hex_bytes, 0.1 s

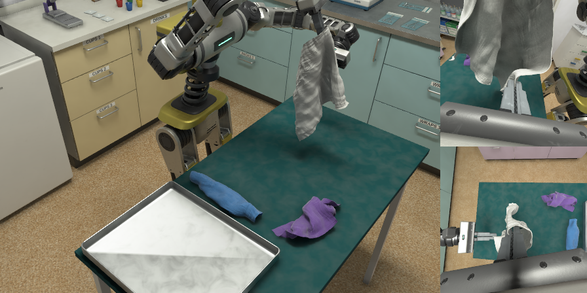R 311 535 1248, 37 91 -20, -43 -2 -90, 2. L 349 735 1345, -58 45 -68, -76 -1 65, 2. Base. Camera 1003, 0 62 79, 100 -1 0

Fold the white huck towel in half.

7C380581784F7F4760F9082381A79981077980FFA3800800800
